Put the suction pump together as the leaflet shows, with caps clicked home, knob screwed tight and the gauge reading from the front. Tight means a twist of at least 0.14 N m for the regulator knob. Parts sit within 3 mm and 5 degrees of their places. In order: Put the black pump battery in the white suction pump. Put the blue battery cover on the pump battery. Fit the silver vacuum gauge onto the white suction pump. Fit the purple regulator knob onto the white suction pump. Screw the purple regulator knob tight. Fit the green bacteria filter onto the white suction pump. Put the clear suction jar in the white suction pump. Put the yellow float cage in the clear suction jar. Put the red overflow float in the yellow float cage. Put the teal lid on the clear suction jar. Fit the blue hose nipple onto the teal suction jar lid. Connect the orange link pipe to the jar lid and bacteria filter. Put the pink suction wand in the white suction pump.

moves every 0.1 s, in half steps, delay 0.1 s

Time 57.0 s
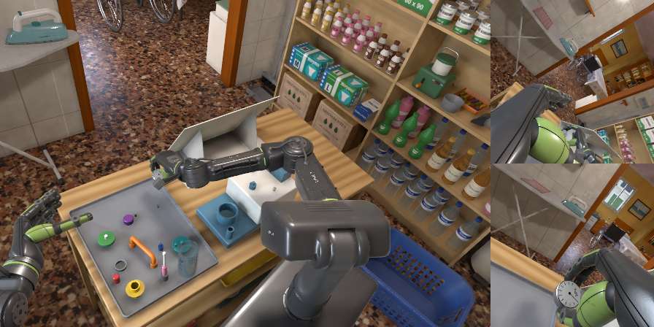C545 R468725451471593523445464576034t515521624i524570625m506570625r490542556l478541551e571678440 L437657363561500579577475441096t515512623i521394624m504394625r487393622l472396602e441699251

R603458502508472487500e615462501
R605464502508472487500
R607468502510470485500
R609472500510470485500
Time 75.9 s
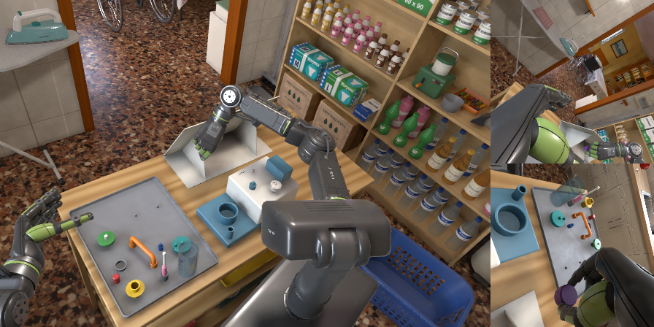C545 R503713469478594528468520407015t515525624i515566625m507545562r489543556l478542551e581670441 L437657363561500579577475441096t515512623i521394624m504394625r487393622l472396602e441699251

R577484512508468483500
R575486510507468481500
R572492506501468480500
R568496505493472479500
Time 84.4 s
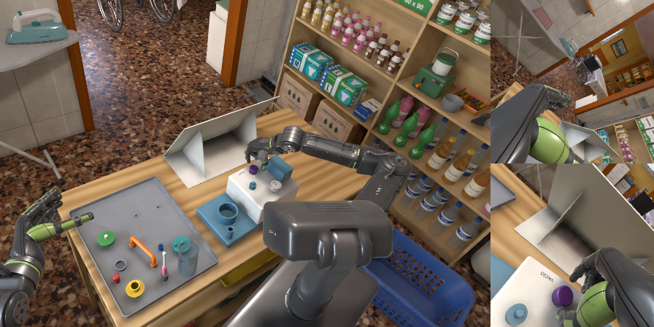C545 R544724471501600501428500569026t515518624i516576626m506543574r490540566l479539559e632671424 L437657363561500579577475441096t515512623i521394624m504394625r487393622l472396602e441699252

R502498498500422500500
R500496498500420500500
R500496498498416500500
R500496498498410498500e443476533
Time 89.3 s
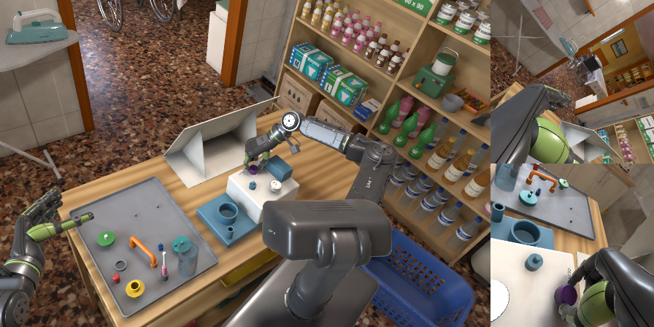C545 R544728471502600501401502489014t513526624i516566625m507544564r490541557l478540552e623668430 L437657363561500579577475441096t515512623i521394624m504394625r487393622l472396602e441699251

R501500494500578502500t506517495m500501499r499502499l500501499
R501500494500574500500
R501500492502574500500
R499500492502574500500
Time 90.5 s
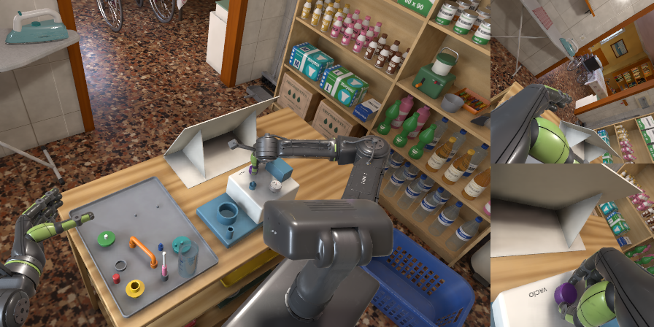C545 R545728471499600501523499597014t516527624i515567625m506545563r490543556l478542550e617666433 L437657364561500579577475441096t515512623i521394624m504394625r487393622l472396602e441699251

R498498498500608498500e397484529
R498498498500608500500t502516496
R498498498500610500500
R498498498500580498500
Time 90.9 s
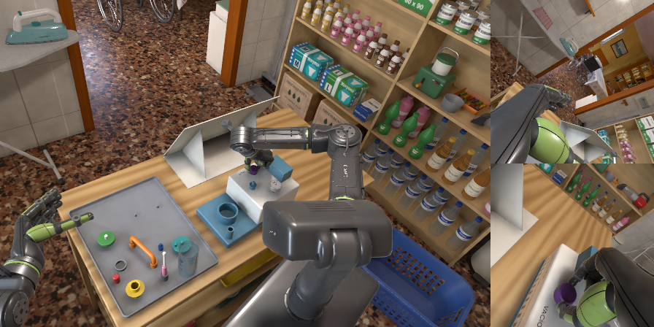C545 R544728471499600502586500551014t517526624i515567625m506545563r490543556l478542550e597662440 L437657363561500579577475441096t515512623i521394624m504394625r487393622l472396602e441699251

R498498498500538498500
hold
hold
Rt501515496
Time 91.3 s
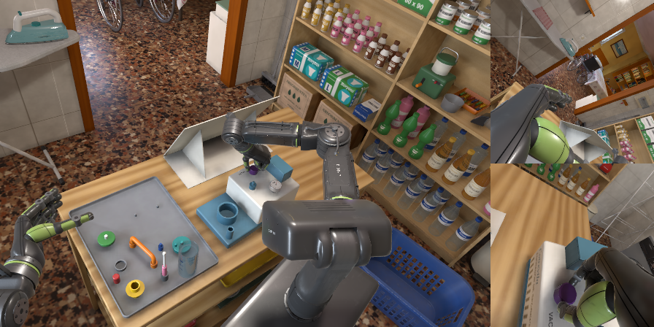C545 R544728471500600502597500526014t517526624i515567625m506545563r490543556l478542550e590664441 L437657363561500579577475441096t515512623i521394624m504394625r487393622l472396602e441699251

Rt500507498i501491498
Rt500499500i500501500
Rt500498500i500502500
Rt500496500i500504500
Rt500493500i500506500m500499503r500498502l500499502
Rt499494500i500506500m500499506r500499504l500499503
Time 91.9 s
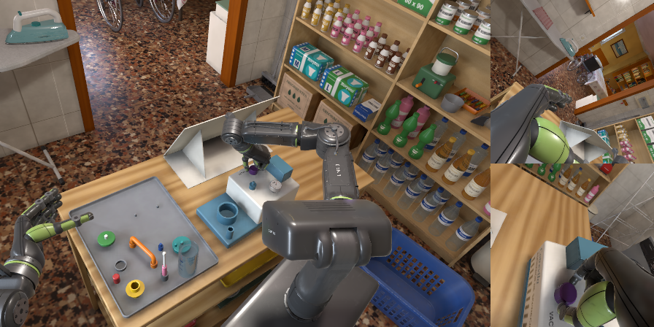C545 R544728471500600502596499527018t516524624i514571625m506545563r490543556l478542550e590664441 L437657363561500579577475441096t515512623i521394624m504394625r487393622l472396602e441699251

Ri500504500r500498507l501498506
Ri501501500m500500506l501499504
R504488501m500500506r500499503
R504472501r500500502l500500502e500482498
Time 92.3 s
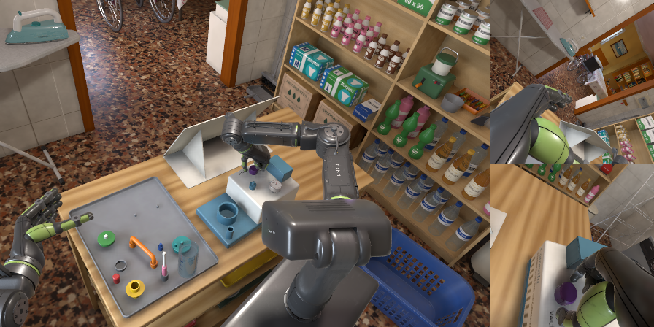C545 R544728471500600502596499527026t516519624i515576625m506544569r490541562l478540556e590664441 L437657363561500579577475441096t515512623i521394624m504394625r487393622l472396602e441699251

R502472498500472500500m500500503r500500502
R501484496500430500500
R502496498500402498500r500500502l501500502
R502498498500392498500
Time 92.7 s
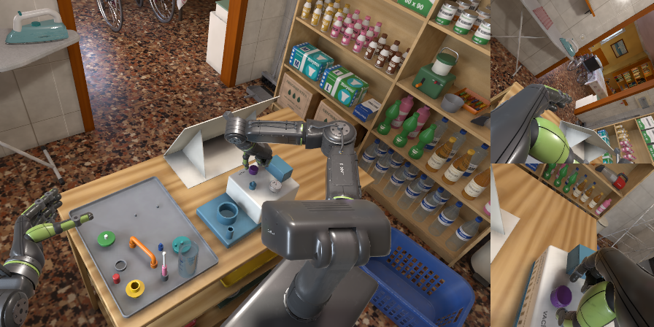C545 R544724471500600502587499549026t516518624i515576625m506544574r490541564l478540558e595661440 L437657363561500579577475441096t515512623i521394624m504394625r487393622l472396602e441699251

R501498496498392500500e590508476
R501500496498392500500r500499501
R500498498500392500500
R500498498500392500500
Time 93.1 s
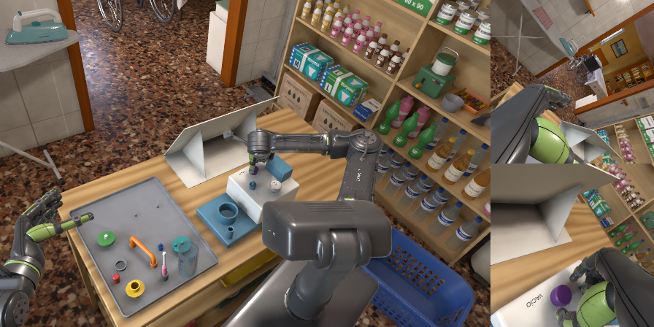C545 R544724471500600501526499597026t516518624i515576625m506544574r490541566l479540559e613664435 L437657363561500579577475441096t515512623i521394624m504394625r487393622l472396602e441699251

R500498498500396500500
R502498498500404500500
R502496498500410502500
R500496500500416502500
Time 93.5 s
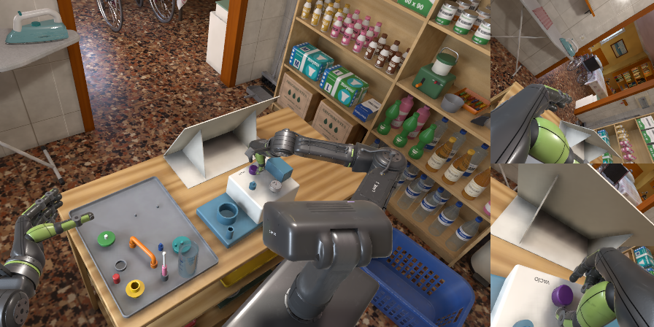C545 R544725471502600501452500587026t516518624i515576625m506544574r490540566l479540559e629670426 L437657363561500579577475441096t515512623i521394624m504394625r487393622l472396602e441699252

R500498500500422502500
R502498500498424500500
R502498498498422500500
R500496498500420500500
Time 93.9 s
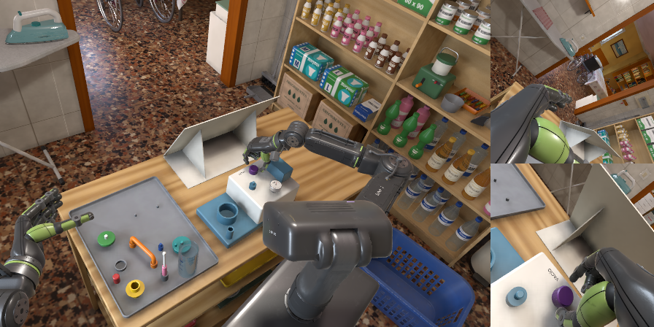C545 R544725471501600501414500551026t516518624i515576625m506544574r490540566l479540559e632671424 L437657363561500579577475441096t515512623i521394624m504394625r487393622l472396602e441699252

R500498498500414500500
R500498498500410500500e443474533
R500496498500404500500
R500494498500396500500
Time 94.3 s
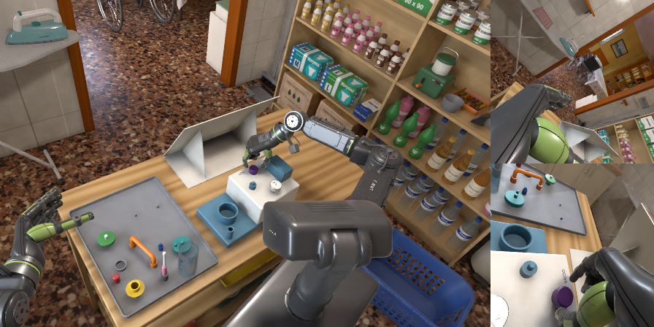C545 R544725471501600501401501484026t516518624i515576625m506544574r490540566l479540559e624668429 L437657364561500579577475441096t515512623i521394624m504394625r487393622l472396602e441699252

R501500496500392498500
R498498498500390498500e388484538
R499496496500392498500
R501494496500390498500
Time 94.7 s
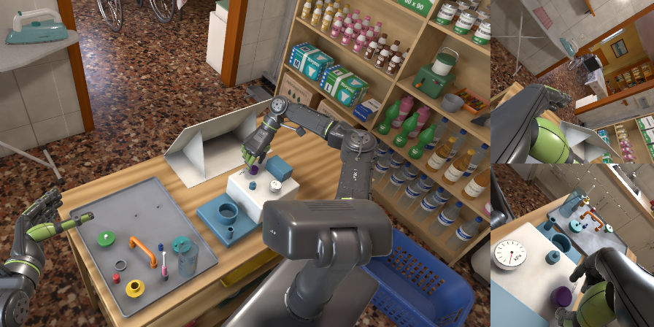C545 R544725471500600502441502420026t516518624i515576625m506544574r490540566l479540559e605664438 L437657364561500579577475441096t515512623i521394624m504394625r487393622l472396602e441699251

R503498496501390496500
R503500496501390496500e416494507
R501504496499410496500
R502512498501454496500
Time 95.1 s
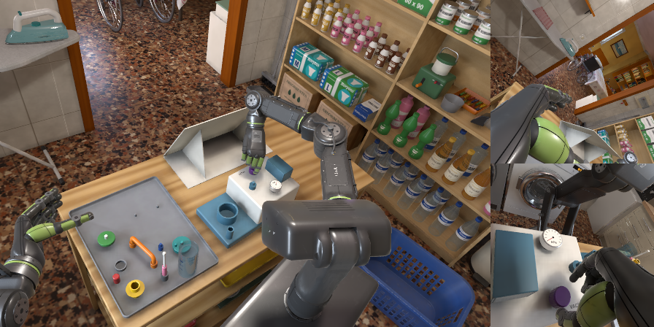C545 R544724471499600502517502401026t516518624i515576625m506544574r490540566l479540559e586663441 L437657364561500579577475441096t515512623i521394624m504394625r487393622l472396602e441699251

R504520499
R504516499502498498500
R502510498
R500502498500500500500
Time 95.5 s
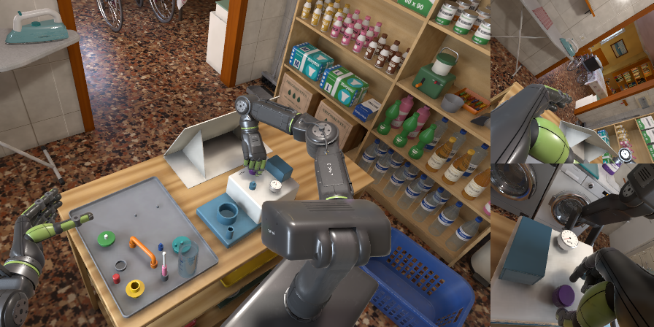C545 R544728471501600502537502407026t516518624i515576625m506544574r490540566l479540559e583664441 L437657363561500579577475441096t515512623i521394624m504394625r487393622l472396602e441699251

R500498498
hold
hold
Rt500504500i500495500
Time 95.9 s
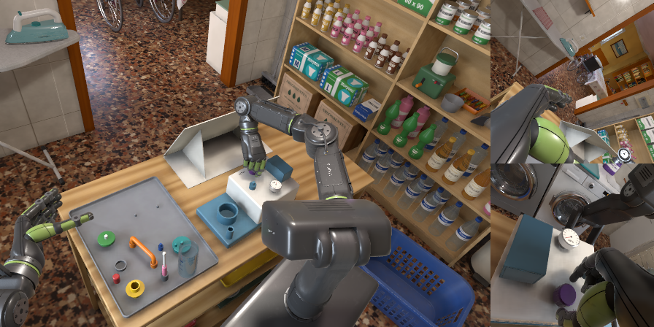C545 R544728471501600502537501407026t516518624i515576625m506544574r490540566l479540559e582664441 L437657363561500579577475441096t515512623i521394624m504394625r487393622l472396602e441699251

hold
Ri500495500
Rt499503500i499495500
Rt499503500i499495500
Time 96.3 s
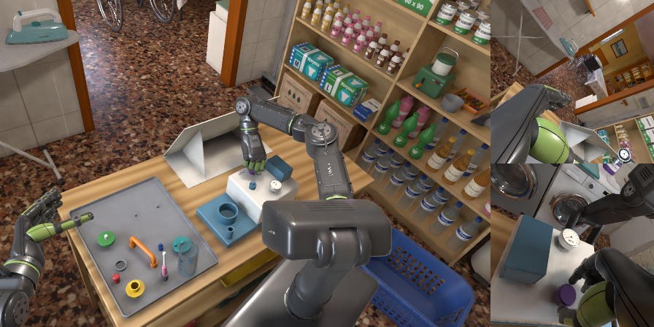C545 R544728471501600502537502407020t516522624i515571625m507544574r490540566l479540559e582664441 L437657363561500579577475441096t515512623i521394624m504394625r487393622l472396602e441699251

Ri500495500
Rt500499500i501494500
Rt500502500i501496499
Rt501509498i501490497m500500498r500501498l500500499
Rt501516496i502486495m500500497r500500497l500500497
R502498498500520500500t501517496i502484495
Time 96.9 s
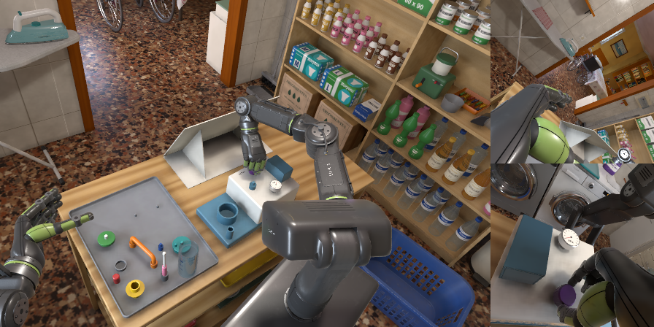C545 R544728470501600502537502407017t515523624i515566625m507544574r490540566l479540559e582664441 L437657363561500579577475441096t515512623i521394624m504394625r487393622l472396602e441699251

R502498498502562502500t501517496i502483495m500500497r500500497e526500501
R502498498502596502500t502517496m500500497r500500497l501501498
R502498498502608502500t503518496i503482495m500500497l501501498
R504498499500608502500m500500497r500500497l501501498
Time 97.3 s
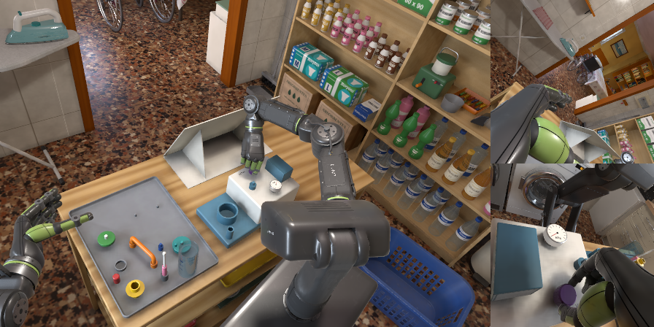C545 R544728471501600503498503400015t514524624i515565625m507544570r490540562l479540556e589665441 L437657363561500579577475441096t515512623i521394624m504394625r487393622l472396602e441699251

R504498499500608502500m500500497l500500498e598500479
R504498499502608502500m500500497r500501497l500500498
R503500496502610502500
R503500494501606504500t505518495m500500497r500501498l500501498
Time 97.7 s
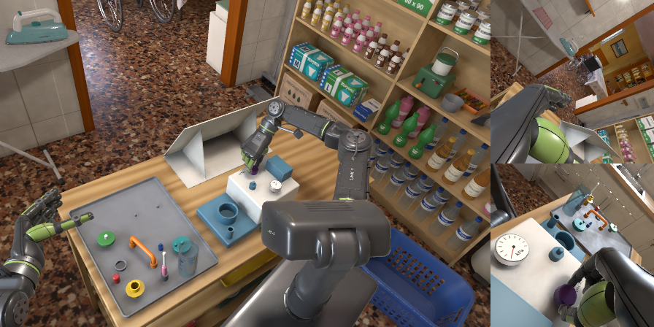C545 R544728471502600502427503431015t513525624i515565625m507544566r490540559l479541553e609665437 L437657363561500579577475441096t515512623i521394624m504394625r487393622l472396602e441699251

R505498495501598504500
R503500494500592502500
R503500494500584500500t506517496m500501499r500501499
R503500492502578500500
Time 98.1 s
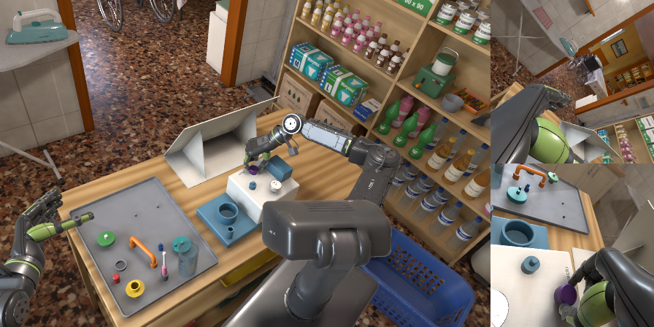C545 R544728471501600501400501499014t513525624i515566626m507544563r490541557l478541552e627669428 L437657364561500579577475441096t515512623i521394624m504394625r487393622l472396602e441699251

R501500492502576500500
R501500492500574500500i503481494r500501499
R501500492500574500500
R501500492502576500500
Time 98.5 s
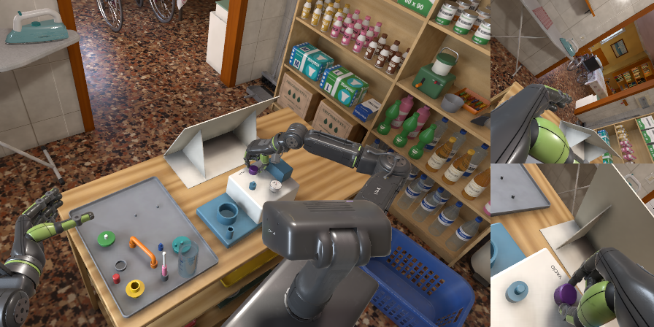C545 R544728472501600501415500553015t513526624i515567626m507545563r490542556l478542551e632672424 L437657364561500579577475441096t515512623i521394624m504394625r487393622l472396602e441699252

R499498492502582500500
R499498492502586500500
R499498494502592500500e445480535
R499500494500602500500
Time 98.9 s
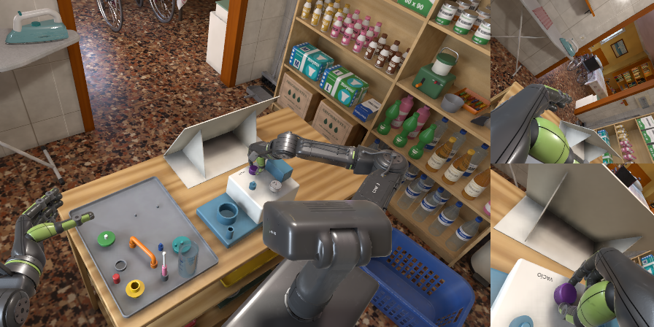C545 R545728472500600501459499591014t514527624i515567626m507545563r490543556l478542551e629671426 L437657364561500579577475441096t515512623i521394624m504394625r487393622l472396602e441699252

R499498496500608500500e405468548
R499498496502610498500
R499498496502608498500
R498498498500608498500e397484529
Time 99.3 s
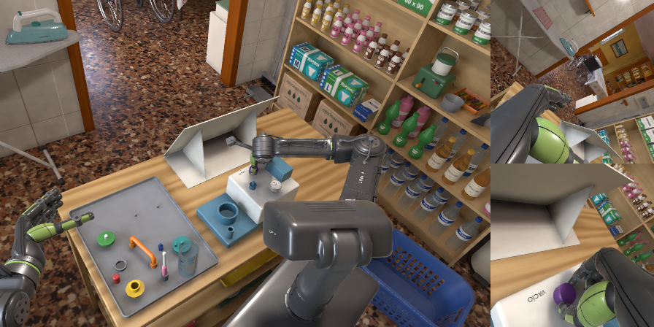C545 R545728471499600501535499594014t515526624i515567626m507545563r490543556l478542551e612665436 L437657363561500579577475441096t515512623i521394624m504394625r487393622l472396602e441699252

R498498498500610498500
R498498500502608498500
R498498500502576500500
R500498500500534500500
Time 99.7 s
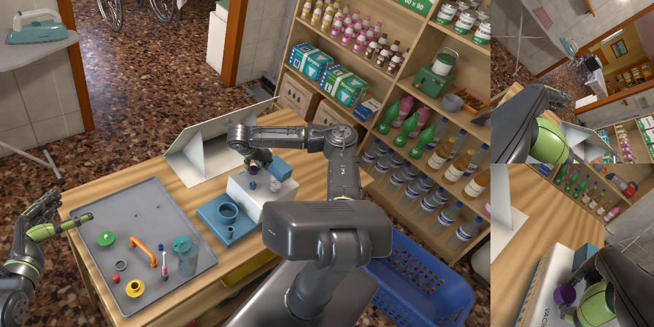C545 R544729471500600502591499541015t515526624i515567626m507545563r490543556l478542551e593664440 L437657363561500579577475441096t515512623i521394624m504394625r487393622l472396602e441699251

R500498500500508500500
hold
R500498500t504514496i503482494
Rt502507499i501492498
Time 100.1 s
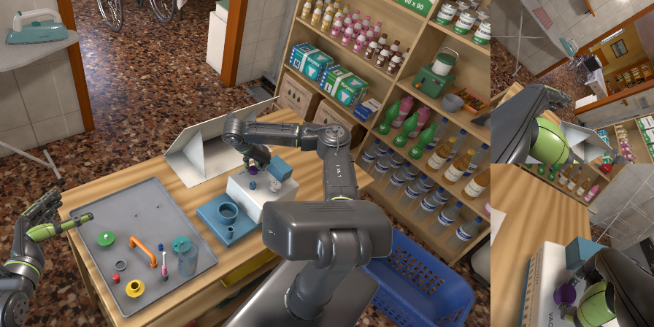C545 R544729471500600502596500526015t515526624i515567626m507545563r490543556l478542551e590665441 L437657363561500579577475441096t515512623i521394624m504394625r487393622l472396602e441699251

Rt500499500i500501500
Rt500498500i500503500
Rt500496500i500504500
Rt500492500i500508500m500499504r500498502l500499502
Rt500494500m500499506r500498506l500499503
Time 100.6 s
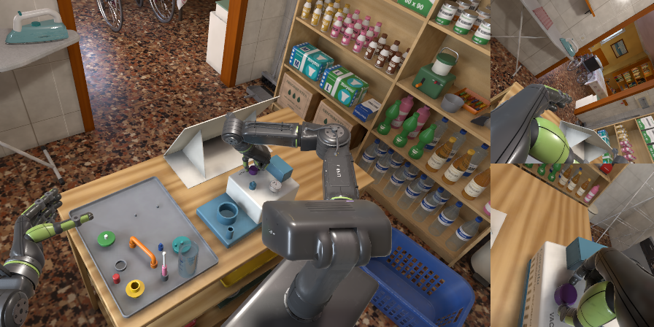C545 R544729471500600502596500527020t515523624i515571626m507545563r490543556l478542551e590665441 L437657363561500579577475441096t515512623i521394624m504394625r487393622l472396602e441699251

Rt500497500i500504500r500500505l501497504
Rm499500506r500499503l501499505
Rm499500506r500500502l500500503
Rr500500502l500500503
